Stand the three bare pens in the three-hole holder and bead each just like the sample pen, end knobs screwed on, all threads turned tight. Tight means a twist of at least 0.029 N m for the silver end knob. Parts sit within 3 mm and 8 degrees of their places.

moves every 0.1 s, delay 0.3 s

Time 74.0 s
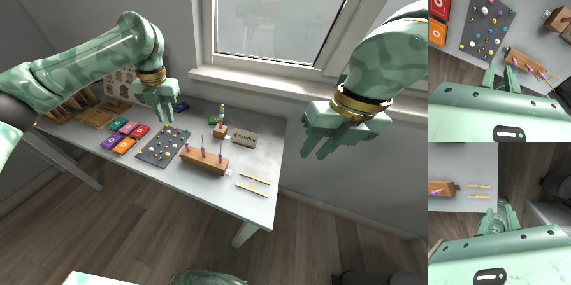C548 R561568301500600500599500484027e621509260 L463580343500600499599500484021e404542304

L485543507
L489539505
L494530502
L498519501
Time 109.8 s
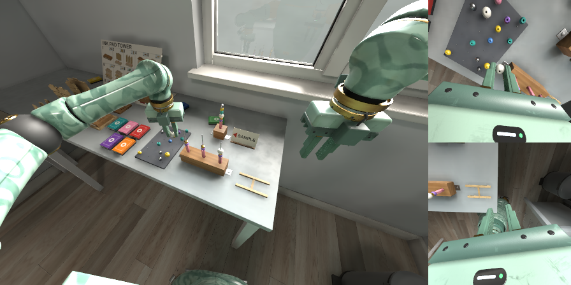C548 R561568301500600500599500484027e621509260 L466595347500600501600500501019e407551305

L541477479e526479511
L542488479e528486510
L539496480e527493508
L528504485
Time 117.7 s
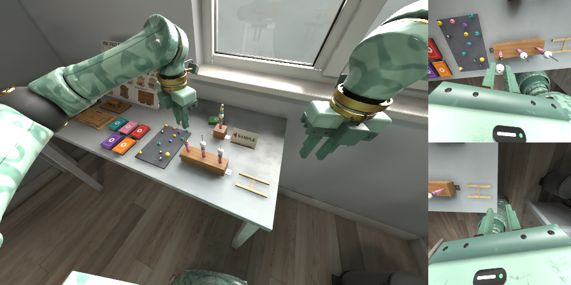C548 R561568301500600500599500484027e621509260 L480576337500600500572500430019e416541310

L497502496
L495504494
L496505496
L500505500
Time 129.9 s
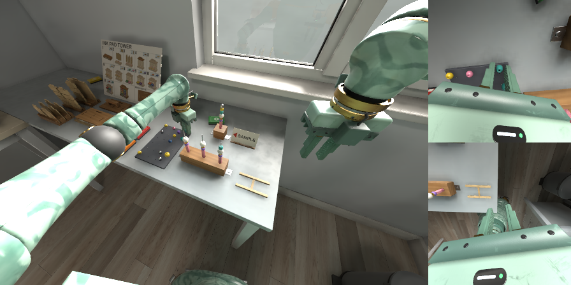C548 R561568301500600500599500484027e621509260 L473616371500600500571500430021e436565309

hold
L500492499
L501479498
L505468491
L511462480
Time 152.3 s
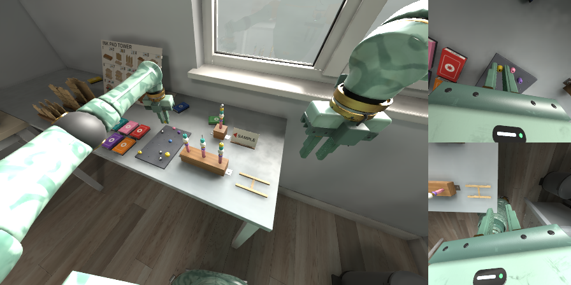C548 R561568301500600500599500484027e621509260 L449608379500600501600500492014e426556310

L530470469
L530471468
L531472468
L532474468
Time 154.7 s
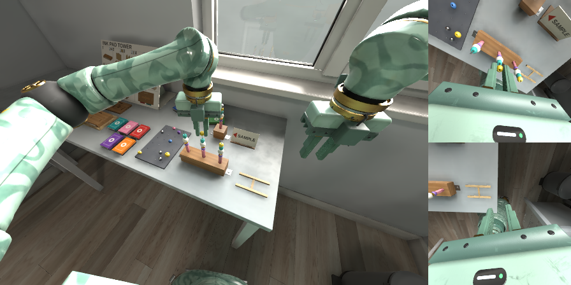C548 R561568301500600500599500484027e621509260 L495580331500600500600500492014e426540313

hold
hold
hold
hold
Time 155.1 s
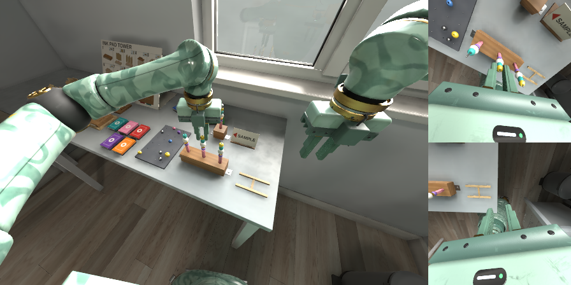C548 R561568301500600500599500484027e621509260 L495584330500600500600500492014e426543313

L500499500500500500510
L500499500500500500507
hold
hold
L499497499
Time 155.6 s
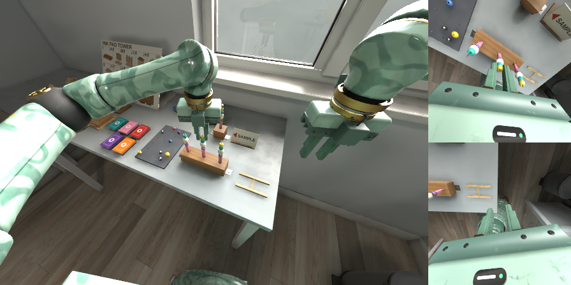C548 R561568301500600500599500484027e621509260 L495584330500600500600500492021e426543313

L498486499
L494476498500499500500e496485500
L479477495500497500500
L463486493500495500500
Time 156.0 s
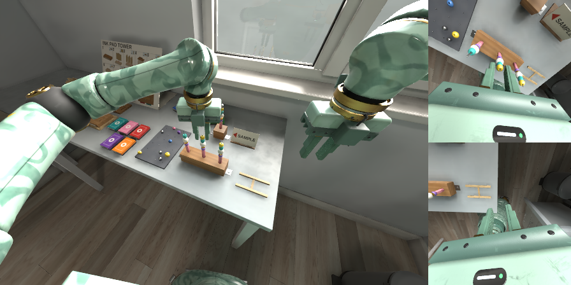C548 R561568301500600500599500484027e621509260 L494583330500600500600500492021e426543313

L452498494500494500500
L449508497500493500500
L450515501499493500500e458515478
L451520505499493500500e463519477
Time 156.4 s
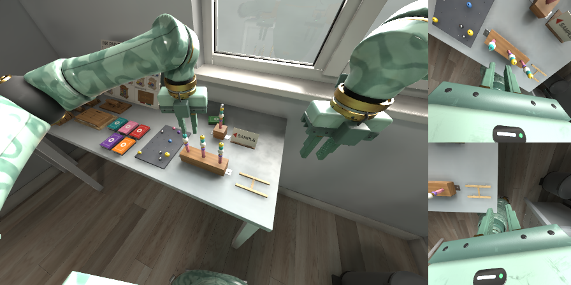C548 R561568301500600500599500484027e621509260 L480575328500600501600500499021e413537309

L453524508499493500500e467519476
L455525510500493501500e472517477
L457527511500493501500
L458528512500493500500
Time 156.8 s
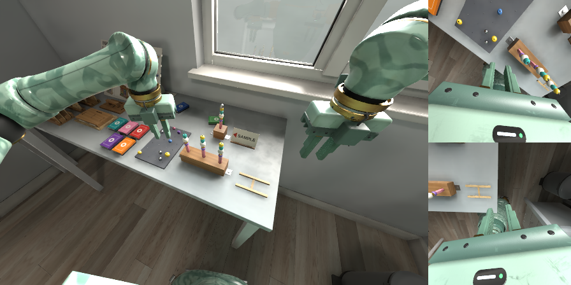C548 R561568301500600500599500484027e621509260 L462582330501600500600499508021e399542302

L458529514501493500500
L459529514501493501500
L464530512500494501500
L471531510500495500500
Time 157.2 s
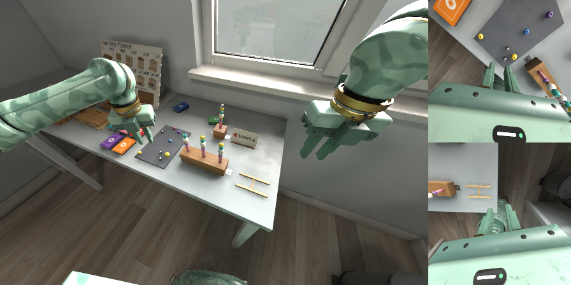C548 R561568301500600500599500484027e621509259 L443594335501600500598499519021e388549292

L483526506
L493519502
L499509500
hold
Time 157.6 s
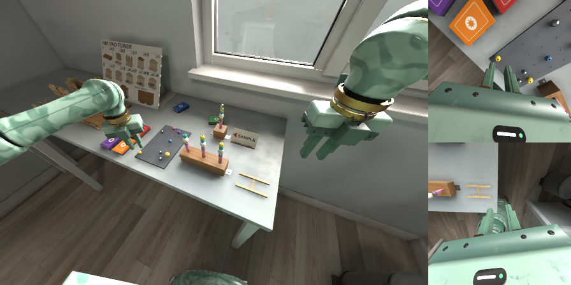C548 R561568301500600500599500484027e621509259 L428609341500600499596500527021e383555284

L501500500
hold
L500501499
L500505499
L500511500
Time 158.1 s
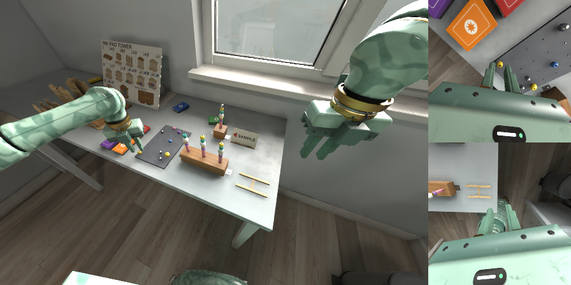C548 R561568301500600500599500484027e621509260 L428611341500600500596500527021e383556284

L500511500
L501508500
L501504500
hold
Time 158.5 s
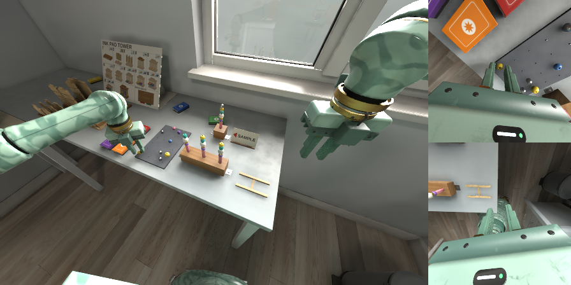C548 R561568301500600500599500484027e621509260 L428615341500600500596500527021e384557284

hold
L500499499500500500489
hold
hold
hold
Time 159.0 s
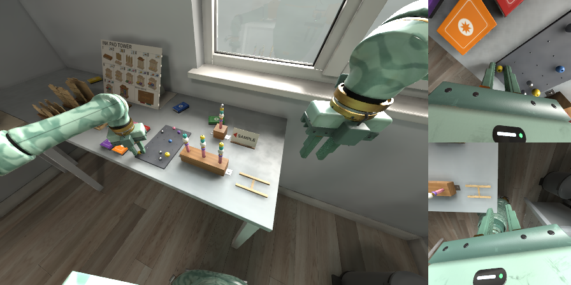C548 R561568301500600500599500484027e621509260 L428616341500600500596500527021e384558284

L500497499
L501486499
L505472499
L518463498
L531460497
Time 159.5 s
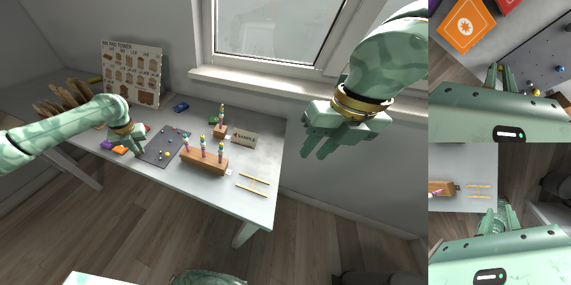C548 R561568301500600500599500484027e621509260 L428615341500600500596500527014e384557284

L538460497
L539461497
L540462497
L541463496
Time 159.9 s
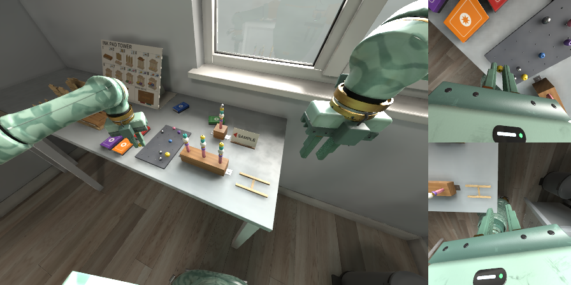C548 R561568301500600500599500484027e621509260 L438600340500600500596500527014e388551291

L544466496e529481524
L546471496
L547479496
L546486496
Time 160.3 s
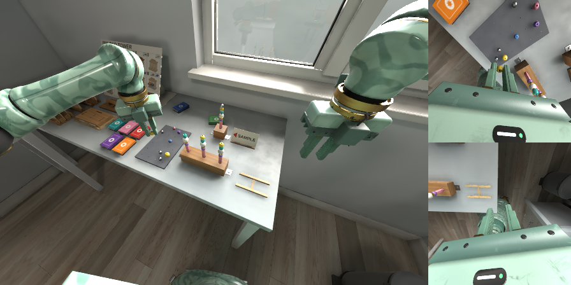C548 R561568301500600500599500484027e621509260 L453585339500600500596500527014e395544298

L534496497
L521503498
L509503499
hold
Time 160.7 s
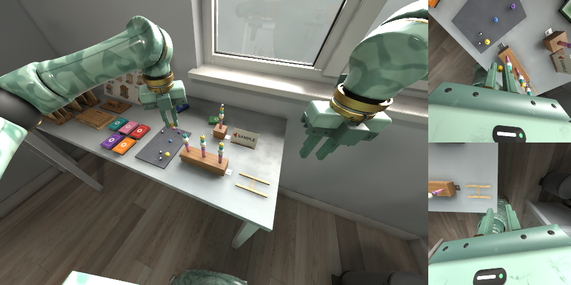C548 R561568301500600500599500484027e621509260 L473576337499600500596501527014e410537307

hold
hold
hold
hold
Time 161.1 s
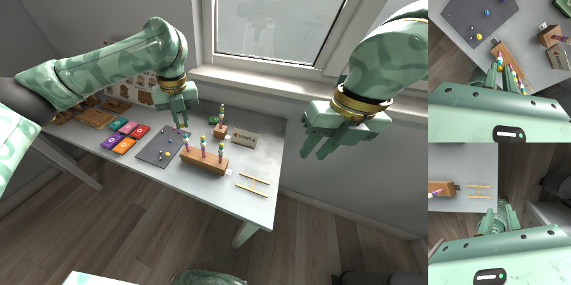C548 R561568301500600500599500484027e621509260 L479577337500600500596500527014e414537309

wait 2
L501502496
L502504492
L502504494e500506500
L500504499
L499506502
L499508502
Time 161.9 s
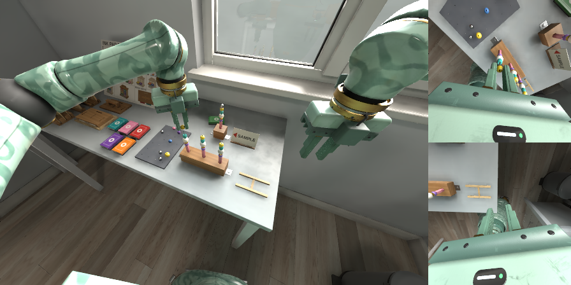C548 R561568301500600500599500484027e621509260 L479578335500600500596500527014e413538309

L500510500
L501512500
L500508500
hold
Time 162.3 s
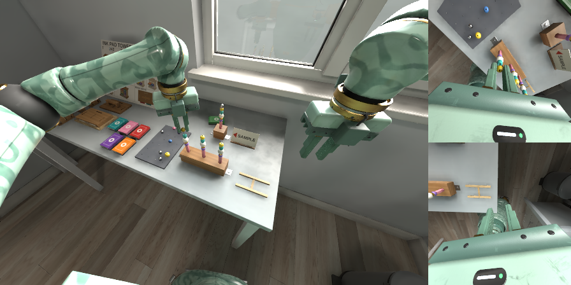C548 R561568301500600500599500484027e621509260 L479580336500600500596500527014e414540309

hold
hold
L500499500500500500510
L500499500500500500507
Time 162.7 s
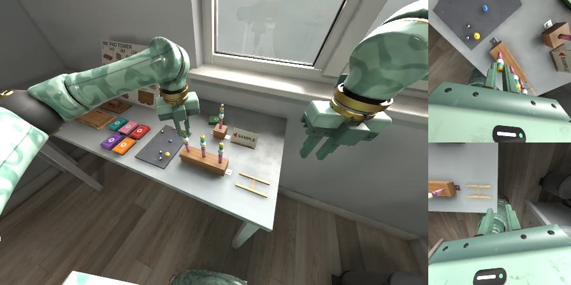C548 R561568301500600500599500484027e621509260 L479584336500600500596500527014e413542309

hold
L500500499
L500498499
L500488499
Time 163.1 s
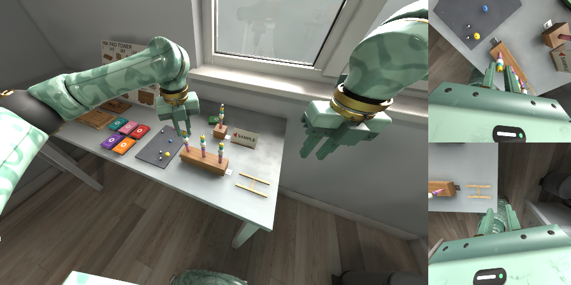C548 R561568301500600500599500484027e621509260 L479584336500600500596500527021e414542309

L497479500
L486480501
L475490503
L468508504e478512489
L466525505500500500497
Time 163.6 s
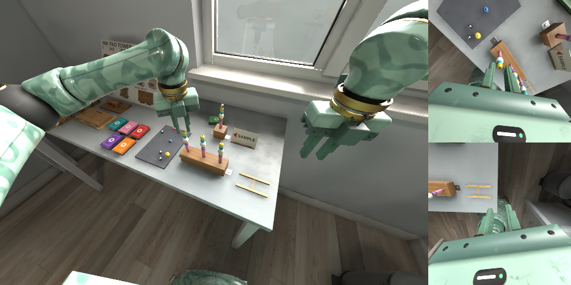C548 R561568301500600500599500484027e621509260 L478578336500600500596500527021e412538308

L467535505
L470536504
L472537503
L473538504
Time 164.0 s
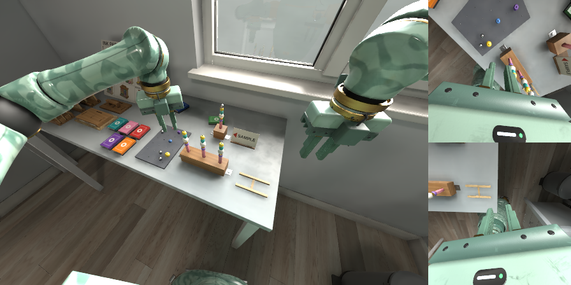C548 R561568301500600500599500484027e621509260 L466582338500600500596500527020e404543304

L478538503
L484534502
L491526501e497517492
L496517500
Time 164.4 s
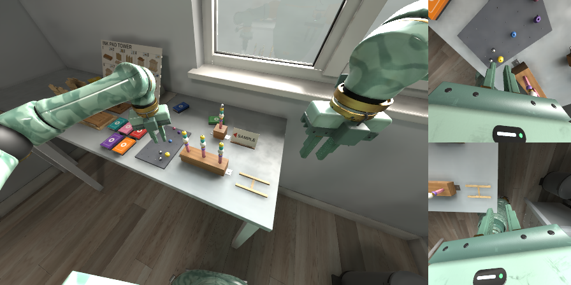C548 R561568301500600500599500484027e621509260 L454599340500600500596500527018e396553297

L499509499
hold
hold
hold
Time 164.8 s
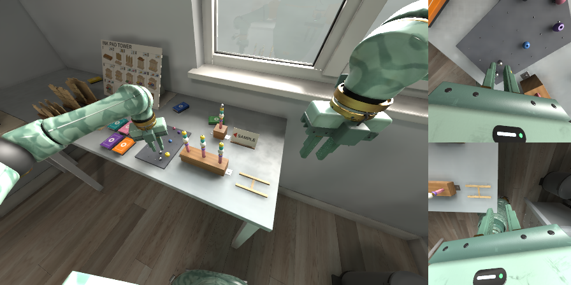C548 R561568301500600500599500484027e621509260 L449611341500600500596500527018e394560294

L501505500
L501511501
L500512501
L500509500
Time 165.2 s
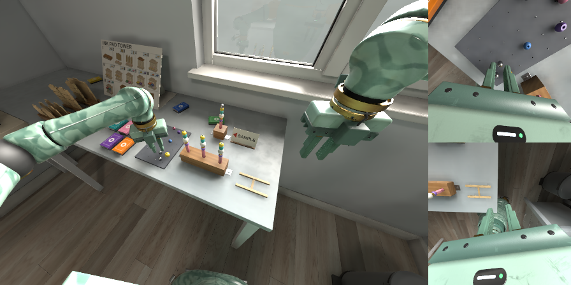C548 R561568301500600500599500484027e621509260 L449611340500600500596500527018e394560294

L501504499
hold
hold
L499500500500500500490
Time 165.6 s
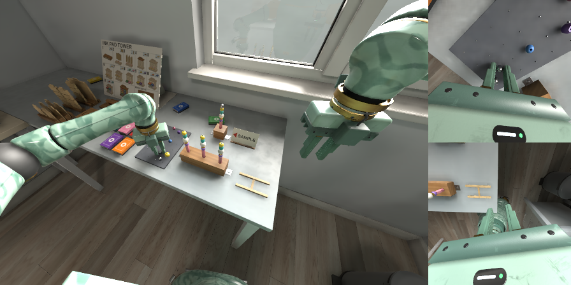C548 R561568301500600500599500484027e621509260 L449616341500600500596500527018e395563293

hold
hold
L500499499
L500497499
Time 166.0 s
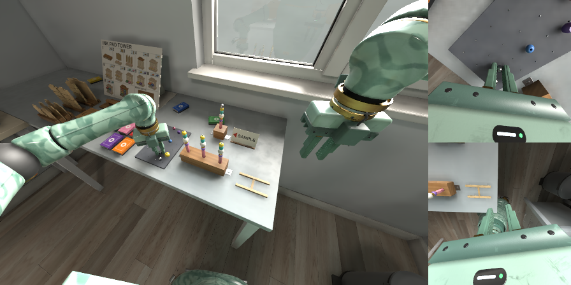C548 R561568301500600500599500484027e621509260 L449616341500600500596500527011e395563293

L501487499500500500496
L503474499
L511463497
L518457494
L523455492
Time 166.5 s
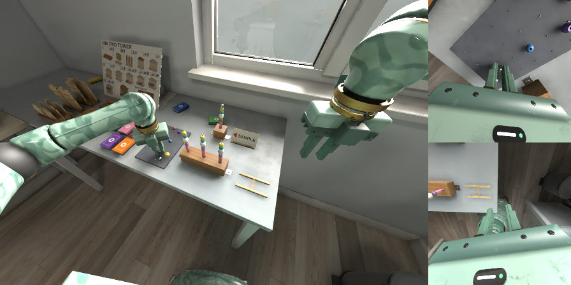C548 R561568301500600500599500484027e621509260 L450613341500600500596500527012e395560294

L526456492
L529458491
L532461490
L537466489e526477517
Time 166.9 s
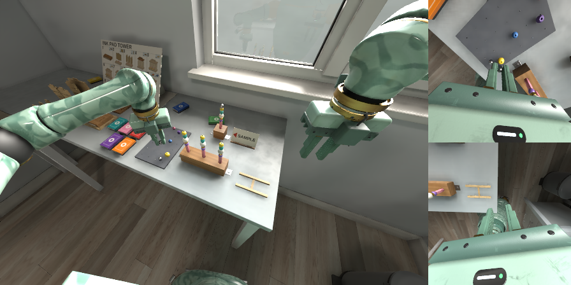C548 R561568301500600500599500484027e621509260 L456597339500600500596500527012e397552298

L541472488e531481517
L544479487
L547486487
L549493486
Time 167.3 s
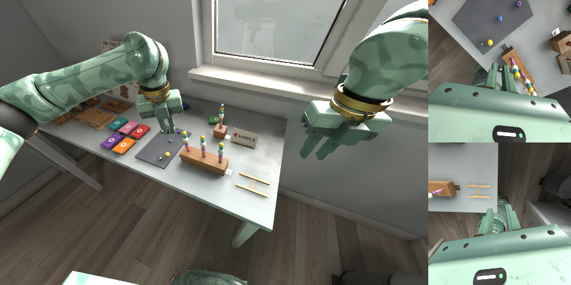C548 R561568301500600500599500484027e621509260 L472579334500600500596500527012e409539307

L549498486e541495511
L546500487e540500509
L541502488e536501506
L529506492
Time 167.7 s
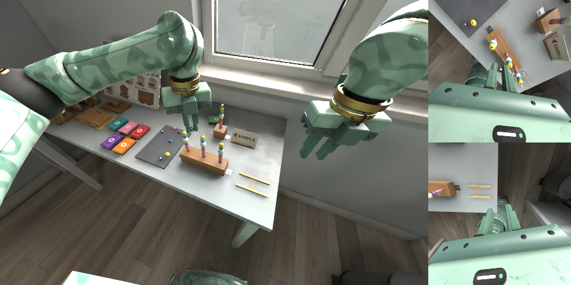C548 R561568301500600500599500484027e621509260 L493574328499600500596501527012e426533313

L516508495
L506506498
L501502499
hold
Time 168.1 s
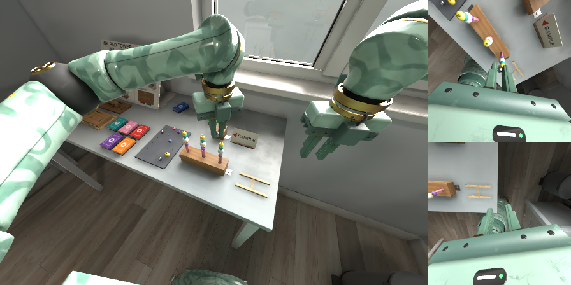C548 R561568301500600500599500484027e621509260 L507575324499600500596501527012e437533314

hold
L500500500
L501501498
L502502496
